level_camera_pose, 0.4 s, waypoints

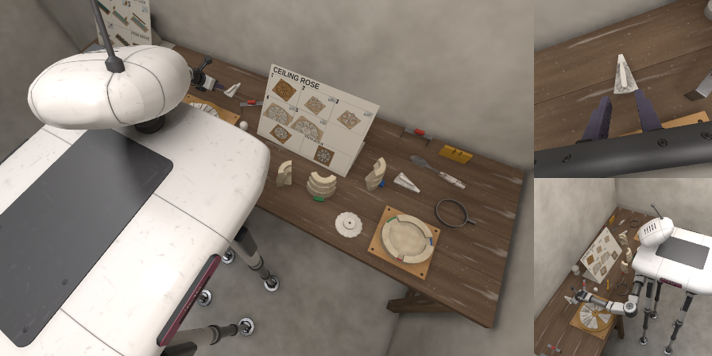R -286 863 915, 38 78 50, 80 -1 -60, 34. Base. Camera 965, -7 89 45, 100 7 0
R429716479538578550580499440034 B500500500

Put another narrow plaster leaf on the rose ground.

R438731491542575552578500437034
